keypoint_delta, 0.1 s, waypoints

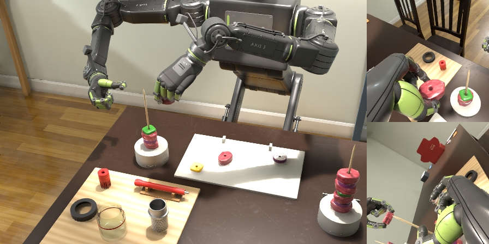R -233 706 1128, 83 -13 -54, -53 6 -84, 34, tips 16 13 109, 15 81 110, 7 43 74, -10 40 66, -21 39 60. L -78 649 1015, -24 93 28, 74 -1 67, 20, tips 15 -23 124, 15 -70 125, 7 -45 63, -10 -43 56, -22 -41 51. Base. Camera 917, -3 59 81, 100 5 0

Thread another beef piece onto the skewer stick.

R500499500497503497502501504t500501501i500500500m500500499r500500499l500500499 L460486521494500491514499513t501486497i503513497m500500500r500501500l500500500 B500500500
